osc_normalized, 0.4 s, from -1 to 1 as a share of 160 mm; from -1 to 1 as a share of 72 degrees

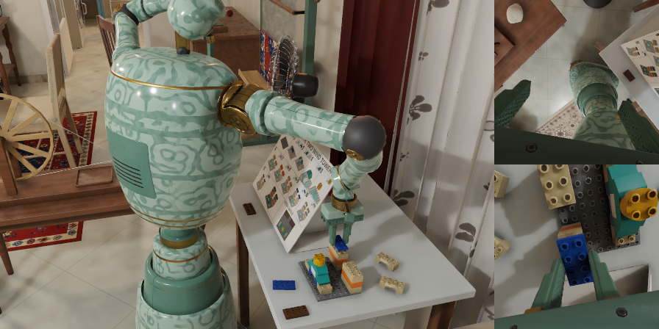R 241 -443 92, -2 0 -100, -82 58 1, 31. L 352 223 485, 1 2 -100, 1 -100 -2, 110. Base. Camera -724 -940 932, 66 58 -49, 65 -76 -1

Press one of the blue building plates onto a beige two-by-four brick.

[0.008, -0.007, -0.054, -0.003, -0.002, 0.006, 1.00, 0.000, 0.000, 0.000, 0.000, 0.000, 0.000, -1.00, 0.000, 0.000, 0.000]
